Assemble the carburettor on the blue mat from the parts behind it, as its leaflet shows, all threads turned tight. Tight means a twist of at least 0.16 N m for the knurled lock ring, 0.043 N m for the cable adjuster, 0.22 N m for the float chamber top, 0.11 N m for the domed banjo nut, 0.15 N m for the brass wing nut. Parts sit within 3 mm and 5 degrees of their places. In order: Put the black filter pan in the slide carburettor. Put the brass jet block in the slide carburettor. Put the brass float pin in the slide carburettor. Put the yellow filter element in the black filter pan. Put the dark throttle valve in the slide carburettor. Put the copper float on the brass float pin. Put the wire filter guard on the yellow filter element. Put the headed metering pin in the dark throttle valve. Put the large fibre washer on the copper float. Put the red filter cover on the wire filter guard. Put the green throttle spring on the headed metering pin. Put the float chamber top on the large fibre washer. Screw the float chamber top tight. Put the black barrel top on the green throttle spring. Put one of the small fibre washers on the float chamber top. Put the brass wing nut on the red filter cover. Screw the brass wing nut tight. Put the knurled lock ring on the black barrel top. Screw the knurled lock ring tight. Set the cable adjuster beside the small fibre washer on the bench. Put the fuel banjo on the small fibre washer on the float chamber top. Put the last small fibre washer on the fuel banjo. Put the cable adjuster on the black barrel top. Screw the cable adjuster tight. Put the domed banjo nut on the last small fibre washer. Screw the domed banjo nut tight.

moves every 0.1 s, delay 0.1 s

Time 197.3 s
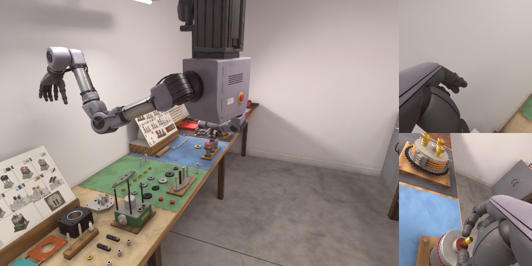C521 R531681692500600500579500561012t516527608i523565610m505544570r489540562l473538557e558623609 L337567525500600500579500439096t515512623i526395624m505394625r484394622l460398603e400583493

R500499500m500500504l500500502
R500492500r500500502
R500485500l500500501
R500482500r500500501
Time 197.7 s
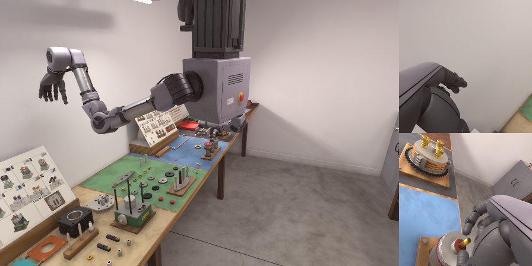C521 R531677692500600500579500561012t516527608i523566610m505543574r489540565l473538559e559623609 L337567525500600500579500439096t515512623i526395624m505394625r484394622l460398603e400583493

R500482500t500499500i500501500
R500477499500498500500t500495500i501505500
R499471496501494501500t500492501i501508500
R495461489502488502500t500492500i501508500
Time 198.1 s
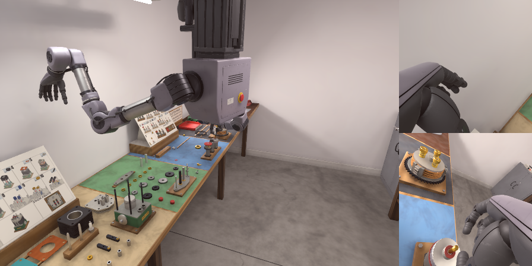C521 R531667691499600501577500564019t516523609i523570610m505544574r489540566l473537559e565621611 L337567525500600500579500439096t515512623i526395624m505394625r484394622l460398603e400583493

R491452480503482503500
R485452467503476504500
R481460456502472505500
R476473446502469507500
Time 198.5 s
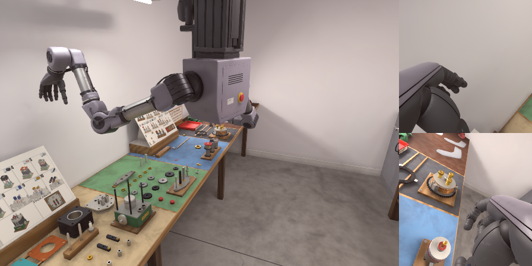C521 R525648678493600504551500586026t516518608i523575610m505544574r489540566l473537559e582615608 L337567525500600500579500439096t515512623i526395624m505394625r484394622l460398603e400583493

R474486443501467508500
R472501440500466509500
R472513442499466510500
R473526445498467510500
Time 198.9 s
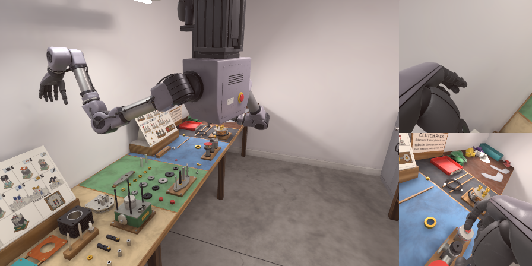C521 R513647654480598499505502600026t516518608i523575610m505544574r489540566l473537559e593616591 L337567525500600500579500439096t515512623i526395624m505394625r484394622l460398603e400583493

R476535451497469509500
R479544457496472509500
R483552464496475508500
R486559471496477507500
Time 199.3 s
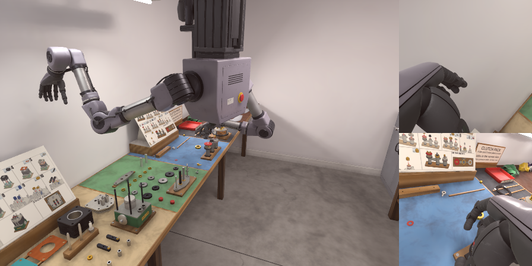C521 R504664635473595484463505593026t516518608i523575610m505544574r489540566l473537559e592620570 L337567525500600500579500439096t515512623i526395624m505394625r484394622l460398603e400583493

R489563477496479506500
R492564485496482505500
R495562491496485505500
R497549496497489504500
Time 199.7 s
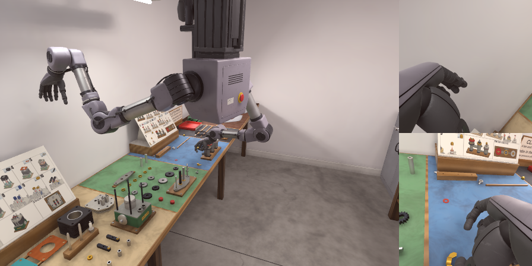C521 R500690627472592471439506579026t516518608i523575610m505544574r489540566l473537559e586623568 L337567525500600500579500439096t515512623i526395624m505394625r484394622l460398603e400584493

R500535499499493502500
R500519500
hold
hold
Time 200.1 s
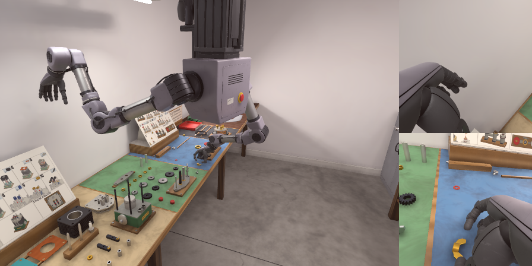C521 R500700626472591469434506575026t516518608i523575610m505544574r489540566l473537559e583625570 L337567525500600500579500439096t515512623i526395624m505394625r484394622l460398603e400584493

hold
R499508500499499500500
R499516500
R499515501
R500511500
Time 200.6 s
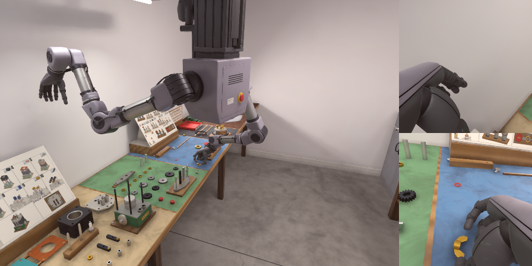C521 R499704626472590468433506574026t516518608i523575610m505544574r489540566l473537559e581626571 L337567525500600500579500439096t515512623i526395624m505394625r484394622l460398603e400584493

R500506500
hold
hold
Rt500503500i500499500
Rt500507500i500495500
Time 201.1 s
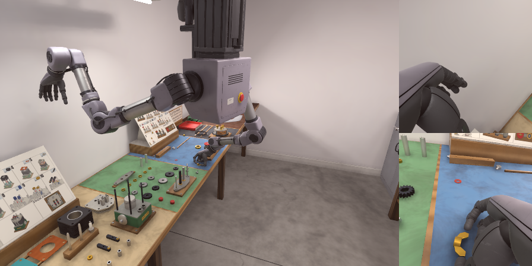C521 R499705627472590468433506574026t516518608i523574609m505544574r489540566l473537559e580626571 L337567525500600500579500439096t515512623i526395624m505394625r484394622l460398603e400584493

hold
hold
Rt499501500
Rt500499500i500498500r500500499
Rt500500499i500497499m500500497r500500497l500500498
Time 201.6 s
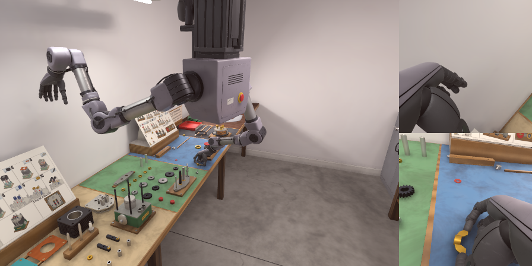C521 R499705627472590468434506574019t516523608i523570609m505544574r489540566l473537559e580626571 L337567526500600500579500439096t515512623i526395624m505394625r484394622l460398603e400584493

Rt500501499i500496499
Rt500503500m500500497r500500497l500500497
Rt500502500i500498500m500500497r500500497
Ri500497500m500500497l500500498
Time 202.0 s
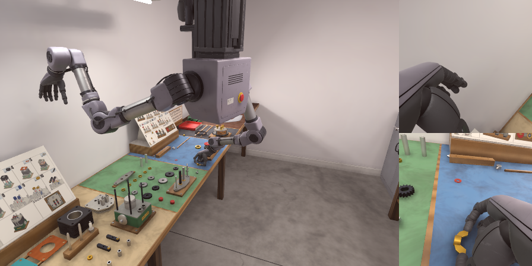C521 R499706627472591468434506574018t516523608i523569609m505544570r489540562l473537556e580626571 L337567526500600500579500439096t515512623i526395624m505394625r484394622l460398603e400583493

R500499500500499499500m500500497r500501498l500501498
R500492500502499498500t500503500
R499482500504499497500r500501499
R500470500509499493500t500502500
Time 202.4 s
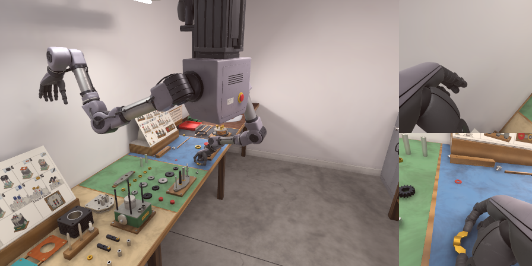C521 R499702627475592470433506574018t516523608i523569609m505544567r488541560l473538554e581626570 L337567525500600500579500439096t515512623i526395624m505394625r484394622l460398603e400584493

R501460502514498489500
R503452508522498483500r500500501
R507448515528498479500m500500501
R511453521532498476500
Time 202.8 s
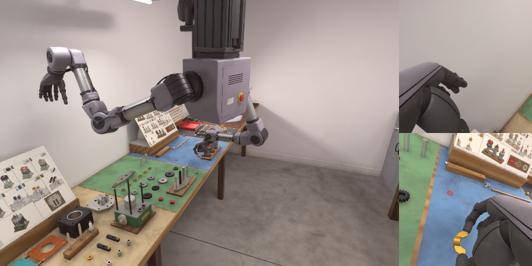C521 R502683631498600498432500573018t516523609i523568609m505544567r488541560l473538554e578626559 L337567525500600500579500439096t515512623i526395624m505394625r484394622l460398603e400584493

R515462527535499473500
R517473530537501473500t500503499
R518482531538501473500t501504499i500497499m500500499r500500499
R518491532537502473500
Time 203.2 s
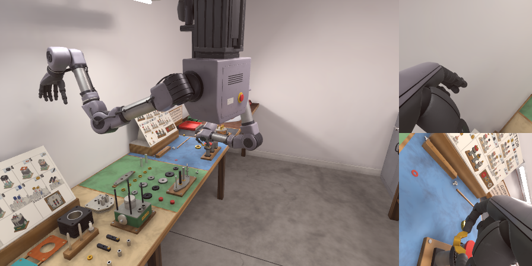C521 R511670645535581547430489570018t515523608i523568609m505544568r488541560l473538554e569628550 L337567525500600500579500439096t515512623i526395624m505394625r484394622l460398603e400584493

R516498531534502476500l500501499
R513503525528502481500t500504499m500500499
R509507516519501488500t500503499
R504505509510500494500
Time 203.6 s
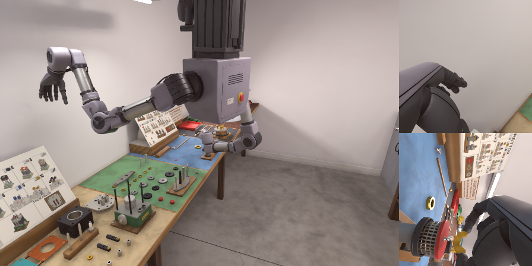C521 R517669656555543571428481567018t516523608i523569609m505544567r488541560l472539553e570629559 L337567525500600500579500439096t515512623i526395624m505394625r484394622l460398603e400583493

Ri500496499
Ri500497499
Rm500500501l500499501
hold
R498503500
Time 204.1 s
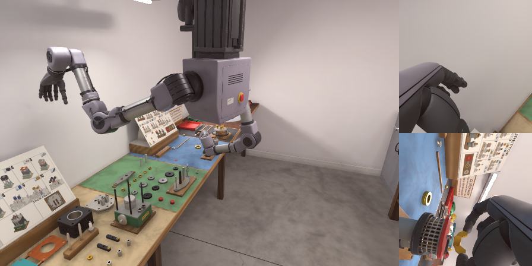C521 R518669657556540573427481566018t515523608i523568609m505544567r488541560l473539554e570629560 L337567525500600500579500439096t515512623i526395624m505394625r484394622l460398603e400583493

R497505501r500500501
R497504501
hold
hold
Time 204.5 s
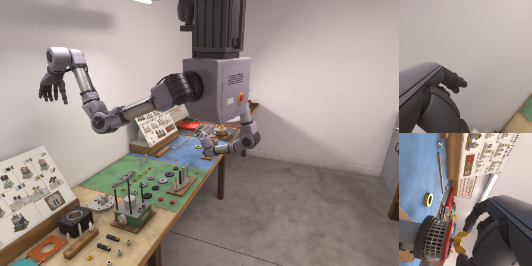C521 R517670658556540573427481566018t515523608i523568609m505544567r488541560l473538554e569630561 L337567525500600500579500439096t515512623i526395624m505394625r484394622l460398603e400583493

hold
R501501500
R501503500t501502500i500498500
Rt500501500i500499500
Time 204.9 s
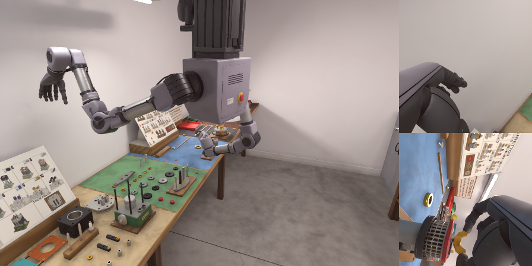C521 R517671658555540573427481566018t516523608i523569609m505544567r488541561l473538554e569630561 L337567525500600500579500439096t515512623i526395624m505394625r484394622l460398603e400583493

Rt500499500i500501500
hold
Rt500499500i500501500
R500500500t500498500i500501500
Rt500496501i500503500
Rt500496500i500504500
Rt500498500m500500502r500500501l500500501
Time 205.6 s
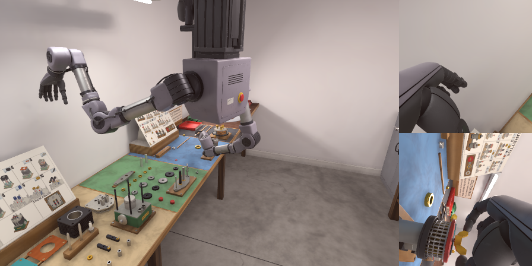C521 R517671658556541573427481566025t515519609i523573610m505544567r488541561l473538554e569630561 L337567525500600500579500439096t515512623i526395624m505394625r484394622l460398603e400584493

Rm500500504r500499503l500499503
R500499500m500500505r500499504l500499504
R500491500m500500504r500499504
R500483500m500500503l500500502
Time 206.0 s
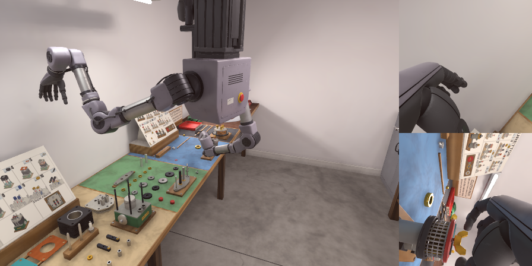C521 R517670658555541573427481566026t515518609i523574610m505543572r489540565l473537558e569629561 L337567525500600500579500439096t515512623i526395624m505394625r484394622l460398603e400583493

R500487500
Rl500500501
hold
hold
Rt500500501i500501502m500500501
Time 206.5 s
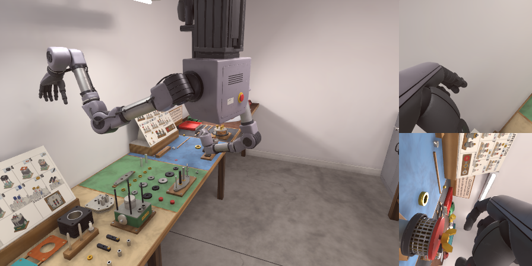C521 R517666658556541573427481566026t515518609i523574610m505543574r489540566l473537559e570629560 L337567525500600500579500439096t515512623i526395624m505394625r484394622l460398603e400583493

Rt500496508i500507510m500501512
Rt500486514i501519515m500510532
Rt500475513i502525512m500539546
Rt500476507i502520505m500559537
Rm500544518
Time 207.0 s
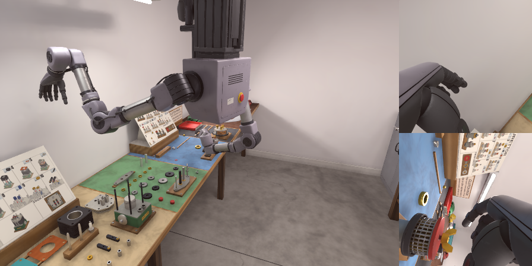C521 R517666658556541573427481566068t515499624i525599626m505565617r489540566l473537559e570629560 L337567525500600500579500439096t515512623i526395624m505394625r484394622l460398603e400583493

Rt500494499i500504499m500525502
Rt500497499m500511499
hold
hold
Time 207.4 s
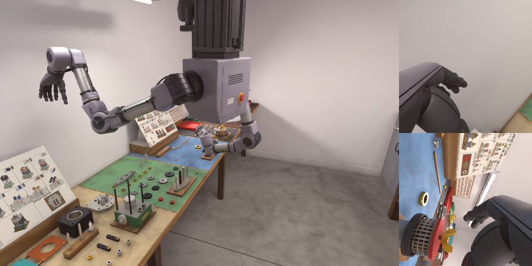C521 R517666658556541573427481566096t515488623i526605625m505604625r489540566l473537559e570629560 L337567525500600500579500439096t515512623i526395624m505394625r484394622l460398603e400583493

hold
hold
R500496505488505508500t500508501i499495501m500496500
R501493510476509518500t500512501i499491501m500493500
R499492513471511525500t500513501i499489500m500490500
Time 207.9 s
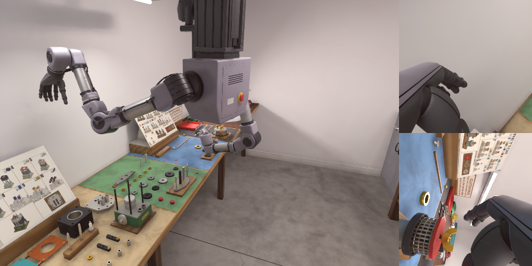C521 R517666659555553564433483572096t515492624i526602625m505604625r489540566l473537559e569630561 L337567525500600500579500439096t515512623i526395624m505394625r484394622l460398603e400583493

R500494513469512528500t500511500i499490500m500489500
R500494515469514533500t500511500i499490500m500489500
R501495515471516535500t500511500i499490500m500489500
R502499512476515531500t500511500i499490500m500489500
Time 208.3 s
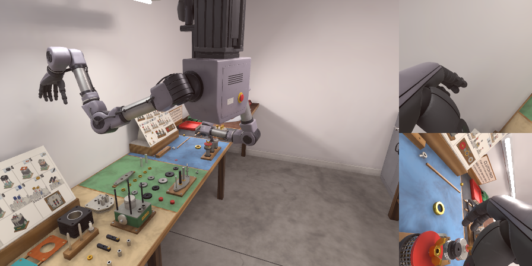C521 R517665663529593524453492588067t515507624i524588625m505590625r489540566l473537559e579625582 L337567526500600500579500439096t515512623i526395624m505394625r484394622l460398603e400583493

R502500509482513526500t500511500i499490500m500489500
R501500505489509516500t500504500m500489500
Rt500502500i500495500m500495500
Rt500502500i500496500m500495500
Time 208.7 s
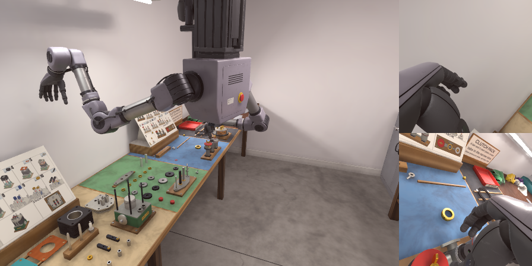C521 R516665666501600499469501595045t515517624i523577625m505577625r489540566l473537559e591616596 L337567526500600500579500439096t515512623i526395624m505394625r484394622l460398603e400583493

R500501500500500500500t500503500
Rt500501500m500499500
R500501500i500499500m500499500
R501505500t500501500i500499500
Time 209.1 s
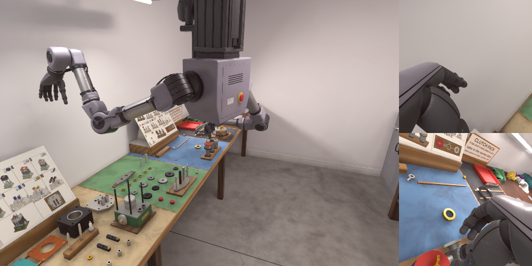C521 R516665666500600499470501595040t515519624i523574625m505574625r489540566l473537559e591616595 L337567525500600500579500439096t515512623i526395624m505394625r484394622l460398603e400583493

R502510500t500505500i500497500m500497500l500500499
R501513500t500502500i500500499m500500501l500500501
R501512500i500501500m500501500l500500501
R502507496l500500501
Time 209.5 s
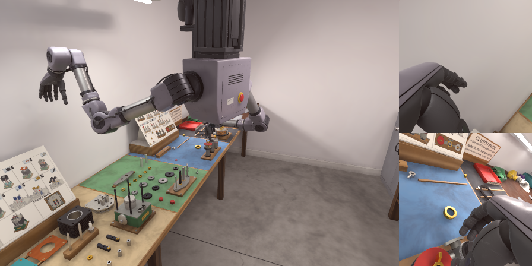C521 R516670666500600499470501595036t515521624i523572625m505572626r489540566l473537560e590618593 L337567525500600500579500439096t515512623i526395624m505394625r484394622l460398603e400584493

R505502491501500501500t500499500
R503500487l500500499
R500500486
R494500488
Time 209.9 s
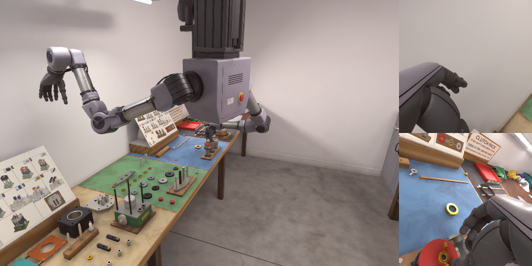C521 R518671662500600500470500595038t515521624i523574625m505574625r489540566l473537560e591618589 L337567525500600500579500439096t515512623i526395624m505394625r484394622l460398603e400584493

R490500491
R487501495
R486501499
R487500504t502499500
